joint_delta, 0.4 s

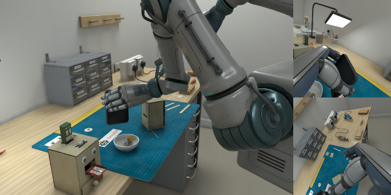R joints 148 58 72 116 77 85 -64, 503 -94 356, 41 76 -51, 57 -65 -50, 93, tips 15 -10 122, 21 103 119, 4 105 123, -13 105 119, -28 101 98. L joints 150 14 30 127 39 97 -9, 550 201 151, 83 8 -56, -1 -99 -17, 85, tips 15 1 122, 21 -99 120, 4 -98 123, -13 -93 119, -28 -94 102. Torso joints 648. Camera -146 610 453, 74 -57 -35, -62 -79 -1

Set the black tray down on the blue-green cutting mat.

L472511500397565387289485t501466497i500520503m500512500r500499500l500500500
